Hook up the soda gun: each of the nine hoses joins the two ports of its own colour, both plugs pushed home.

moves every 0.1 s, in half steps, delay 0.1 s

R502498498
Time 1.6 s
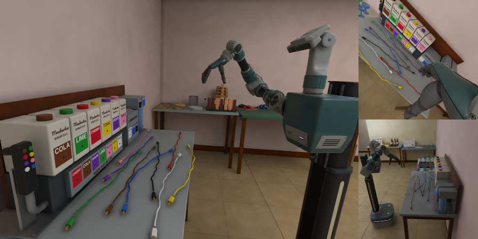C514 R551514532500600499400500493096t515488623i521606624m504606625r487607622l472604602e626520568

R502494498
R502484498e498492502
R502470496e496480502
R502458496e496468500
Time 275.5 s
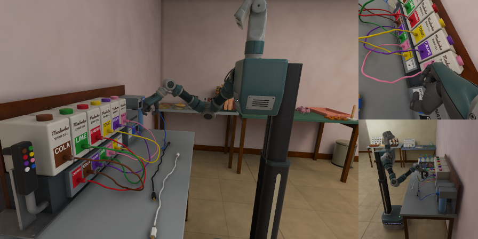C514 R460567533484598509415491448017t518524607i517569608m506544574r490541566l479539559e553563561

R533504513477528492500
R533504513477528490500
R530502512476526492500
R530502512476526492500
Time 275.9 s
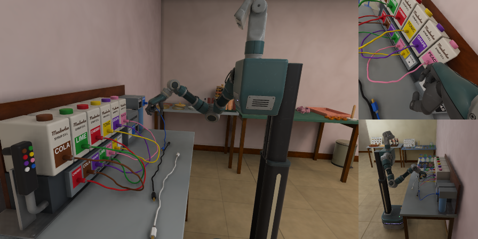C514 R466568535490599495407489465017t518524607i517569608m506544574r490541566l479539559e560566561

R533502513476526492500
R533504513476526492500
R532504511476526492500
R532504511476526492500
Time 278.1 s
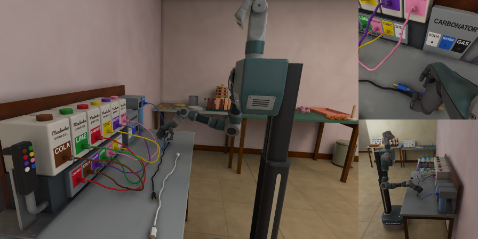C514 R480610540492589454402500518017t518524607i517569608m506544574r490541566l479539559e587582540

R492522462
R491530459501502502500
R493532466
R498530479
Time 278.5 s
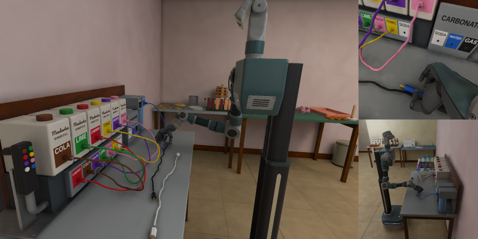C514 R478615533491589454402500519017t518524607i517569608m506544574r490541566l479539559e586585534

R499522487
R497514493
R489506498
R481500501
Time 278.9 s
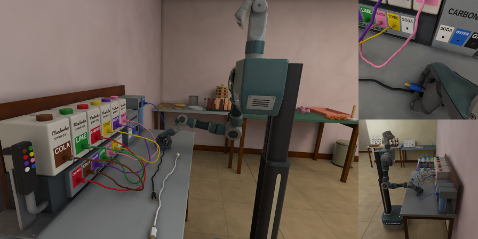C514 R477620530491589454402500519017t518524607i517569608m506544574r490541566l479539559e585585533

R477498502
R477500502
R484498502
R494498500
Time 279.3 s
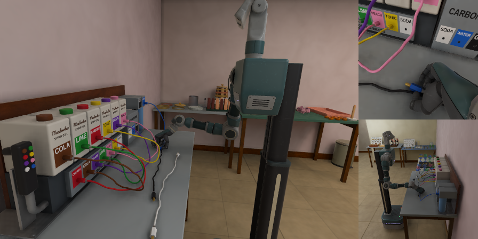C514 R472620531491589454402500519017t518524607i517569608m506544574r490541566l479539559e580585533

R504500499
R512502498
R509504496
R505506496
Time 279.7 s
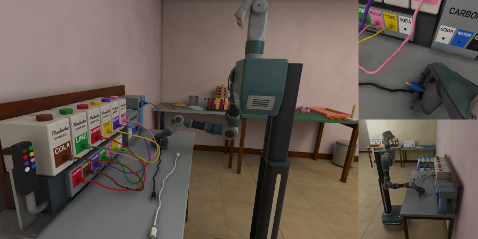C514 R473620531491589455402500519017t518524607i517569608m506544574r490541566l479539559e582585533

hold
hold
hold
R502500499t499501500i500499500
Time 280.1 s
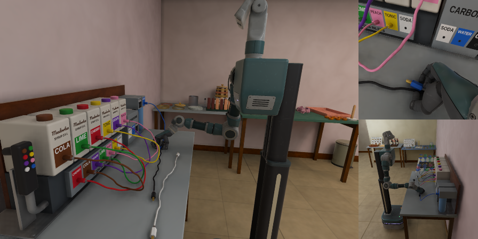C514 R473621531491589454402500519017t518524607i517569608m506544574r490541566l479539559e582585533

R502502499t500505500i501495500
hold
Ri501495500
Ri500495500
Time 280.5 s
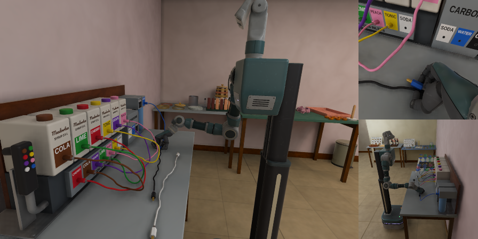C514 R473621531491589454402500519012t518528607i518565608m506544574r490541566l479539559e582585533

Rt499502499i500495500
Rt499503500i500499500
Rt500504499i500501499
Rt500505500
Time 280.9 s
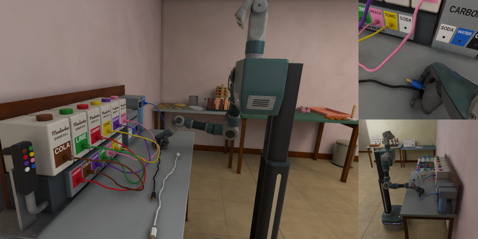C514 R473621531491589454402500519009t518529607i518562608m506544574r490541566l479539559e582585533

Rt500505500
Rt499505499
Rt499505499
hold
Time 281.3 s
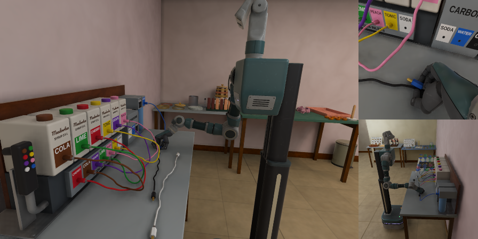C514 R473621531491589454402500519008t518531607i518564608m506544574r490541566l479539559e582585533

Rt499503498i500497499r500500499
Rt500511494i502489495m500500497r500500497l500500498
Rt501518489i503483490l501500497
Rt502521488i504482490m500500497r500500497
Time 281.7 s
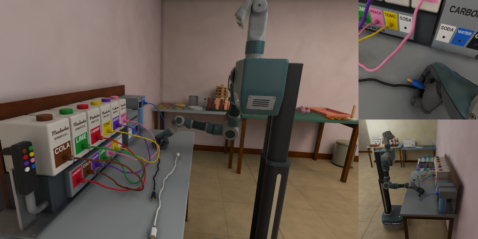C514 R473621531491589455402500519005t518532607i519561606m506544573r490541564l478539558e582585533

Rm500500497r500500497l501501497
R501500497i498487494m500500497
Rt502520489i502486493m500500497r500500497l500500498
Rt502520488i503485492m500500497l500500498
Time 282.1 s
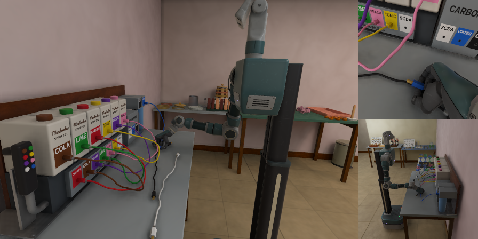C514 R473621531491589455402500519002t518534606i519558605m507544569r490540561l479540555e582585533

Ri503484491m500500497r500501497l500501498
Rr500500498l500500498
Rt502512494i501491496m500500501r500500501l501500501
R501500497t500499498i499502500m500499505l500499502
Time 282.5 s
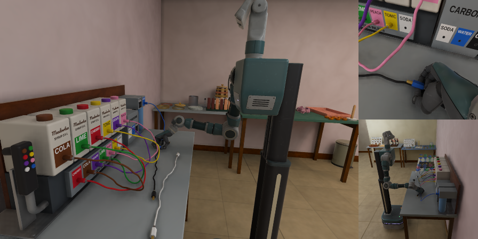C514 R473621531491589455402500519002t517535606i519559606m507544566r490540559l479540553e582585533

Rt500491500i498510502m500500506r500500506l500499506
Ri499510502m500501504
Rt500491501i499509501m500500503r500500504
Ri499504500m500499503r500500502l501500502
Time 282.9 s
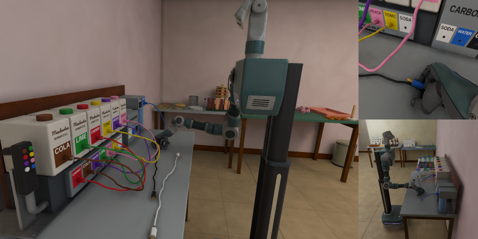C514 R473621531491589455402500519014t517527606i517568608m507545572r490540564l478539558e582585533

Rt499496501r500500502
Rl500500501
R501494497t499501500i500498500
R502490499t500505499i501495499m500500498r500500498l500501498
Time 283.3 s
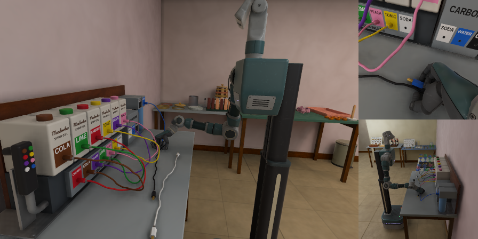C514 R473621531491589454402500519019t517523606i517570607m507543574r490540566l479539560e582585533

R500488500500500500500t500509498i501492498m500500497r500500497l501500497
R496488501t500500501i500501500m500500501r500500501l501500500
R484492504t500497501r500500502
R476496505
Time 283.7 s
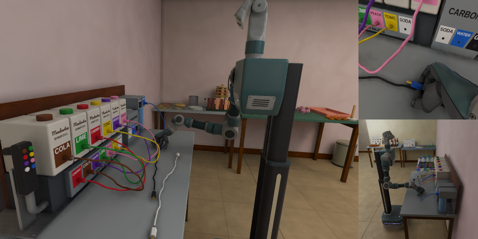C514 R472619532491589454402500519014t517527606i517568607m507543574r490540566l479539559e580585534

R472498504l500500501
R474498506
R482498503
R491498499
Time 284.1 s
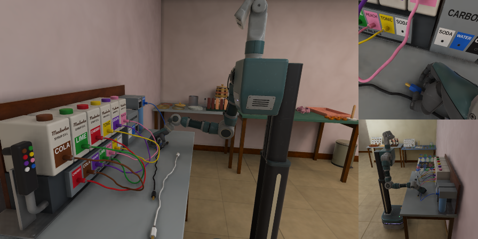C514 R466619533491589454402500519017t517525607i517569607m507543575r490540566l479539560e574584535

R503502497
R511504496
R511508496
R506512498
